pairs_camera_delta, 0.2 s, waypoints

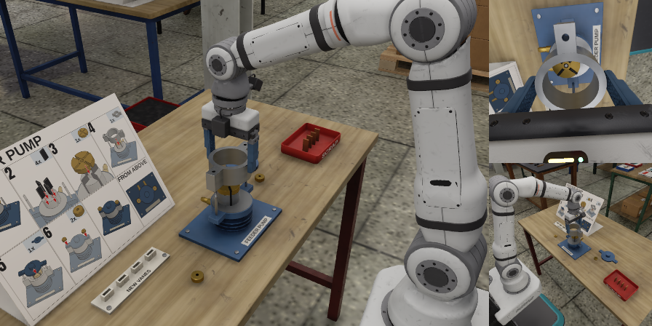R -29 -7 1016, 0 84 54, 86 28 -43, 92. Camera 725, 0 -84 -55

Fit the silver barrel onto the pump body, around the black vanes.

position x=+1 y=+1 z=+1 grip=-10
